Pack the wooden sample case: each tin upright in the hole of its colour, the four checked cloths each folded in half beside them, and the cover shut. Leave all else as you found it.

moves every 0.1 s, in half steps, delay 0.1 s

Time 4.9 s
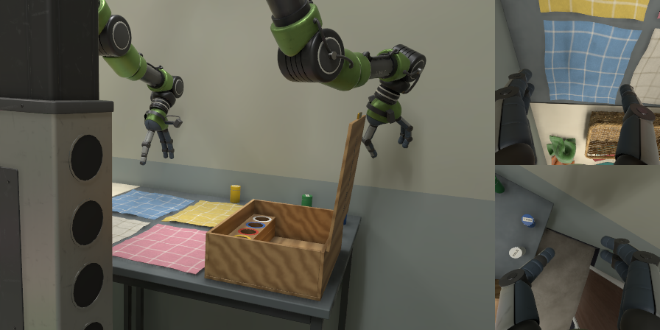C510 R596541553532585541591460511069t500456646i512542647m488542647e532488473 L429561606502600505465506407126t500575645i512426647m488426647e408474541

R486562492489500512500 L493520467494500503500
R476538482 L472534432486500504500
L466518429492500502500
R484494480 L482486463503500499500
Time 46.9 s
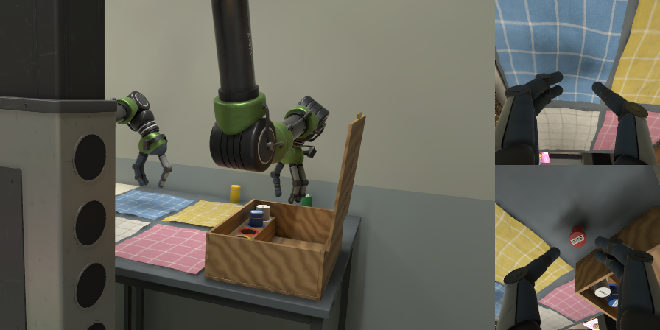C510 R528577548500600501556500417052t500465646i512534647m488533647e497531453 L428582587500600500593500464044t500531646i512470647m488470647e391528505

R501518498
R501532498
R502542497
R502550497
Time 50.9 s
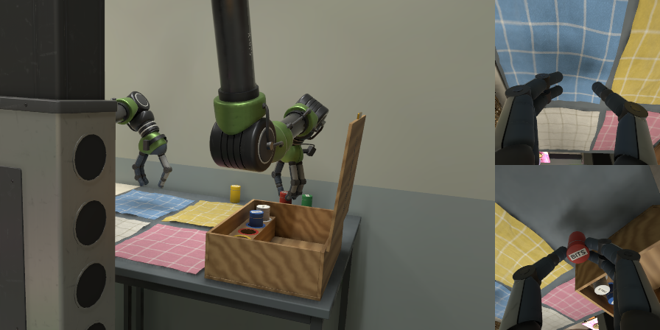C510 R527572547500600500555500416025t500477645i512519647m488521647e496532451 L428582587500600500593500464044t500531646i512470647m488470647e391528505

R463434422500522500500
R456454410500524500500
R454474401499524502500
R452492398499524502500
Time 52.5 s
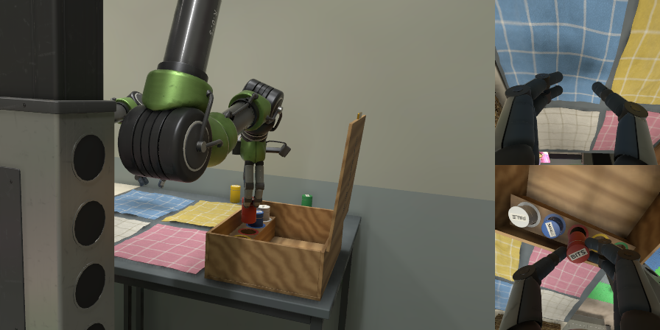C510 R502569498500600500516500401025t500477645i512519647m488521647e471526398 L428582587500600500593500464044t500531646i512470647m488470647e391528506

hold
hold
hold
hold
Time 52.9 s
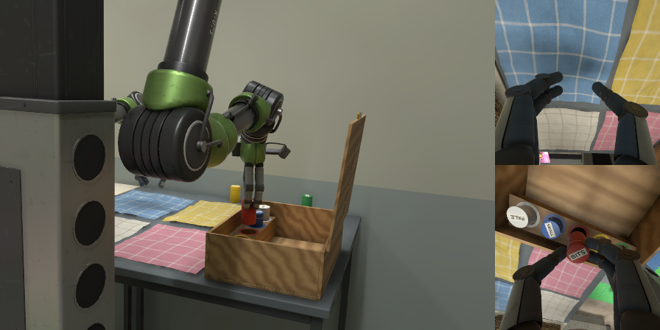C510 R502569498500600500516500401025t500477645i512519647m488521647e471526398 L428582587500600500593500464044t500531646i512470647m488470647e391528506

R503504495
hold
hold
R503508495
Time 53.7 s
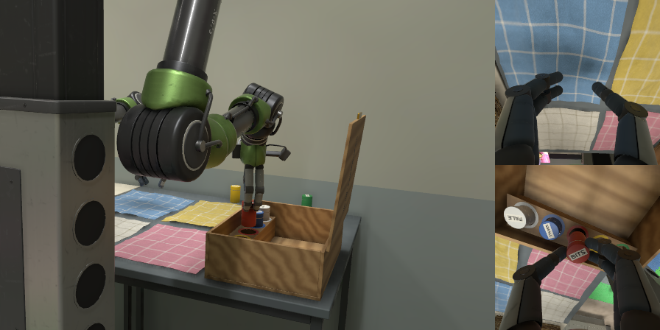C510 R503571498500600500516500401025t500477645i512519647m488521647e471526398 L428582587500600500593500464044t500531646i512470647m488470647e391528506

R504520493
hold
hold
hold
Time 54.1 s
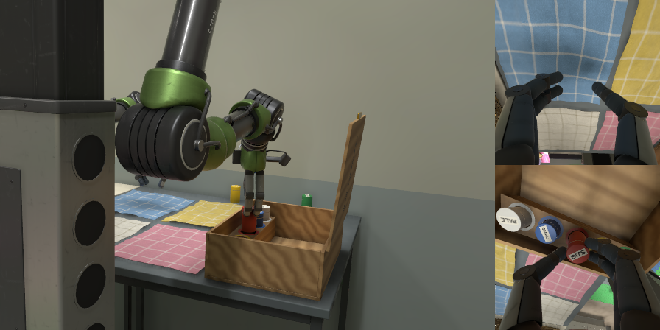C510 R503574497500600500516500401025t500477645i512519646m488521647e470526397 L428582587500600500593500464044t500531646i512470647m488470647e391528506

hold
R502506497
R502510497
R502514497
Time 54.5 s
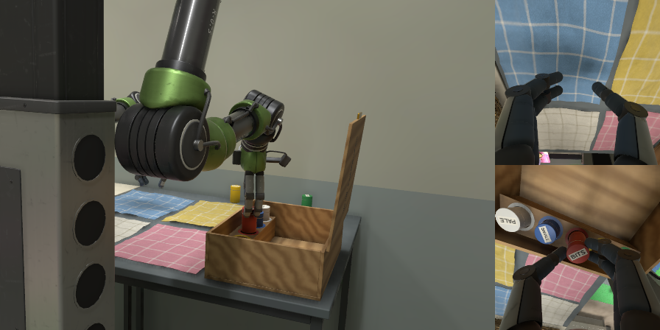C510 R503574497500600500516500401025t500477645i512519646m488521647e470526397 L428582587500600500593500464044t500531646i512470647m488470647e391528506

R502516497
R502518497
R502520497
R502520497
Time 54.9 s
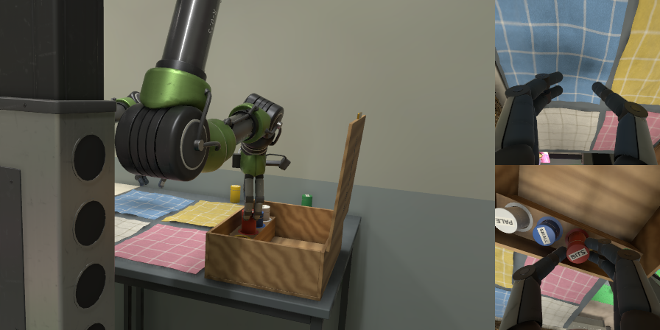C510 R503576498500600500516500401025t500477645i512519646m488521647e471526397 L428582587500600500593500464044t500531646i512470647m488470647e391528506

R502520497
R502518497
R502514497
hold
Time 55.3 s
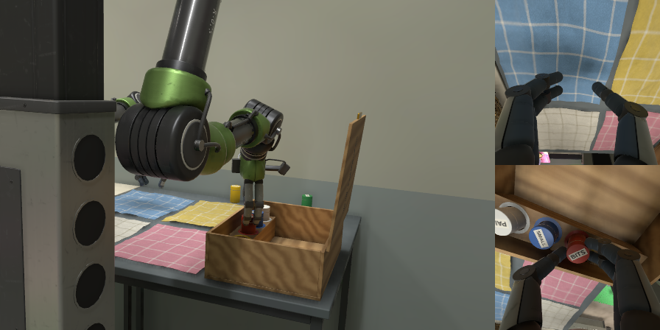C510 R503579498500600500516500401025t500477645i512519646m488521647e471526397 L428582587500600500593500464044t500531646i512470647m488470647e391528506

hold
hold
Rt500499500i500505500m500505500
Rt500499500i500504499
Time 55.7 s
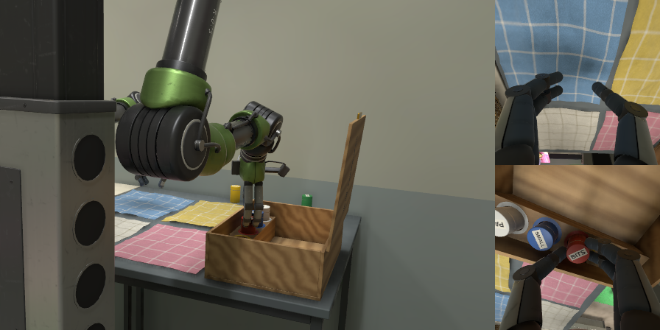C510 R502580498500600500516500401026t500477645i512519646m488521647e471526397 L428582587500600500593500464044t500531646i512470647m488470647e391528506

Rt500501500m500504499
Rt500501500i500504499m500504499
Ri500506500m500506500
Ri500507501
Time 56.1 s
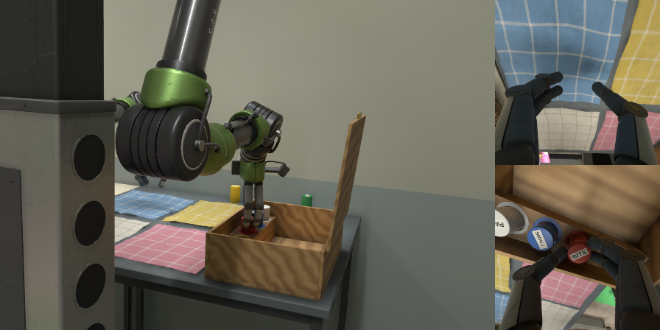C510 R503580498500600500516500401031t500477645i512524645m488526646e471526397 L428582587500600500593500464044t500531646i512470647m488470647e391528506

hold
hold
R503504495
hold
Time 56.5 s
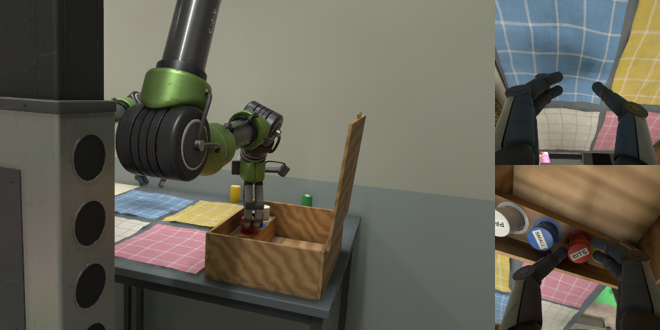C510 R503580498500600500516500401036t500477645i512530646m488530647e471526397 L428582587500600500593500464044t500531646i512470647m488470647e391528506

hold
hold
R502496497
R502488497
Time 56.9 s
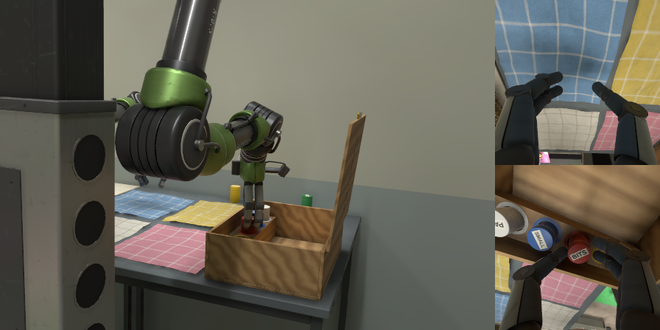C510 R503580498500600500516500401036t500477645i512530646m488530647e471526397 L428582587500600500593500464044t500531646i512470647m488470647e391528506

R502476497
R503470495
R503470495
R503476495
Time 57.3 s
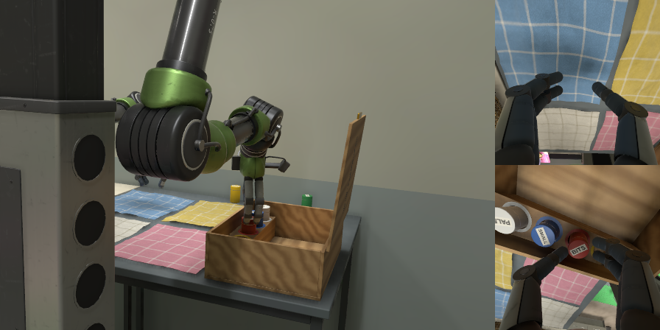C510 R502575498500600500516500401036t500477645i512530646m488530647e471526397 L428582587500600500593500464044t500531646i512470647m488470647e391528506

R502486497i500501500
hold
hold
hold
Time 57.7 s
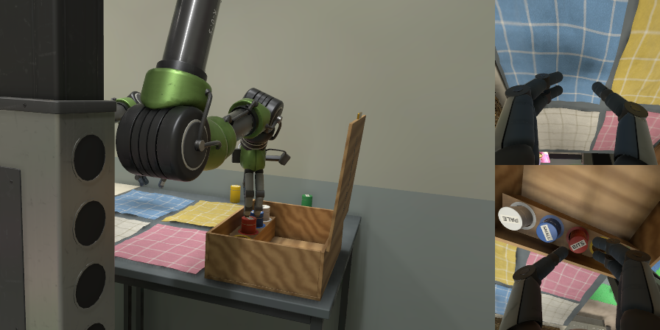C510 R502573498500600500516500401036t500477645i512531646m488530647e471526397 L428582587500600500593500464044t500531646i512470647m488470647e391528506

R507486504501496498500t500491500
R509470517502492497500t500489500i500502500m500503500
R509456542502488492500t500490500
R505454565504482489500i500502500m500502500
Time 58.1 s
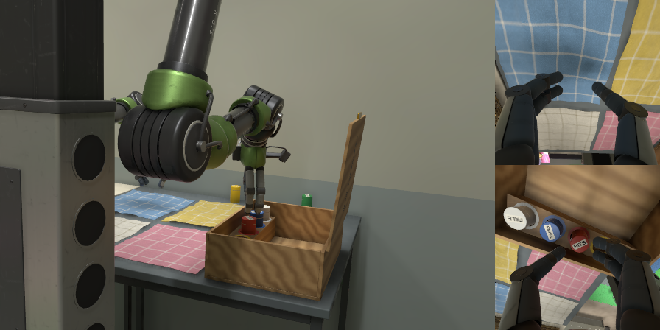C510 R503570500502600500518500402045t500469646i512531646m488532647e473527400 L428582587500600500593500464044t500531646i512470647m488470647e391528506

R500464587506480485500
R496478598506480485500
R490490604506480485500
R488494608506480485500
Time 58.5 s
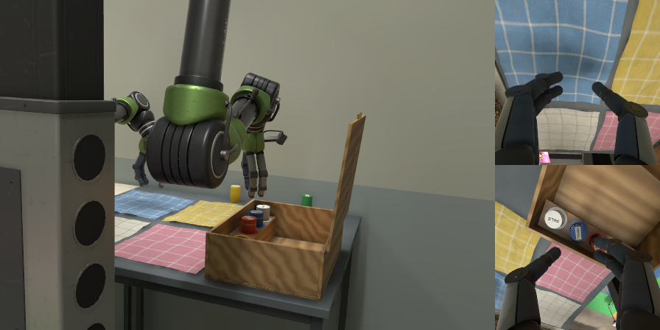C510 R503564514510599503529501404050t500466645i512533646m488533647e481532413 L428582587500600500593500464044t500531646i512470647m488470647e391528506

R487496610508480486500
R486496609508480486500
R486498607508482486500
R486498607508482486500
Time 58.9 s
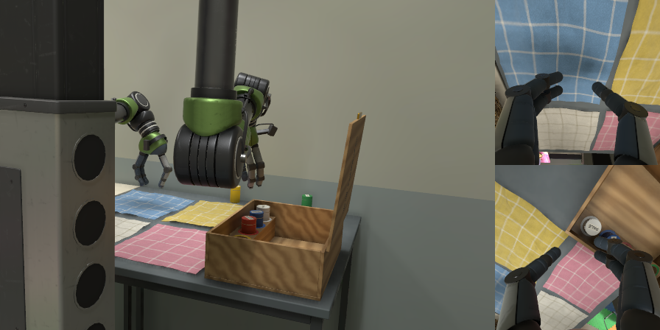C510 R501563533517598508540501408050t500466645i512533646m488533647e486534429 L428582587500600500593500464044t500531646i512470647m488470647e391528506

R486498607508482486500
R486498607508480486500
R484502608508482486500
R482506607509484489500
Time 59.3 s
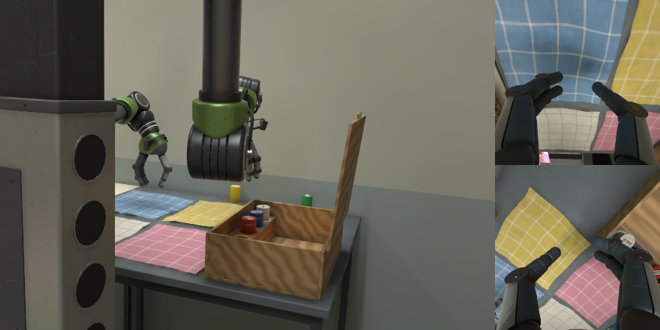C510 R499562552525596514549500413050t500466645i512533646m488533647e487533444 L428582587500600500593500464044t500531646i512470647m488470647e391528505

R479510605509486489500
R477512604509486491500
R474514605509486491500
R476514605509486491500
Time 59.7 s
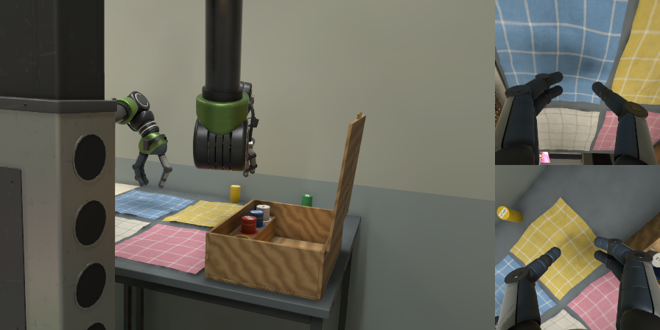C510 R495564570529593520556500417050t500466645i512533646m488533647e487531458 L428582587500600500593500464044t500531646i512470647m488470647e391528505

R474514605509486491500
R477514604509488491500
R475514603509488491500
R475514603509486491500
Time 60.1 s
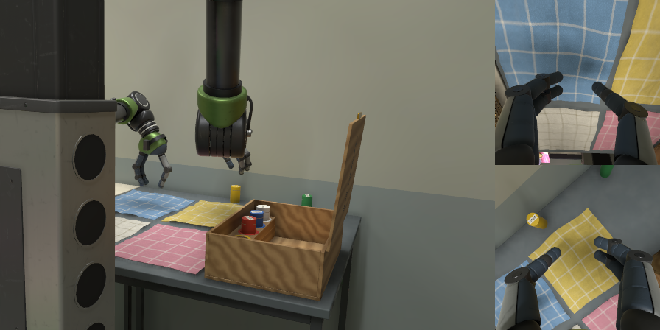C510 R491567589532591526562501422050t500466645i512533646m488533647e485526472 L428582587500600500593500464044t500531646i512470647m488470647e391528505

R475514603509486491500
R477512599508486490500
R479510582508488490500
R484506562506490494500
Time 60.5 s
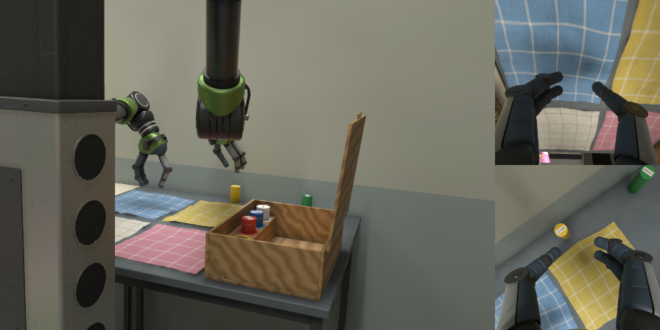C510 R487569607535588533568500427050t500466645i512533646m488533647e484517486 L428582587500600500593500464044t500531646i512470647m488470647e391528505

R491504534
R495500513503498499500
hold
hold
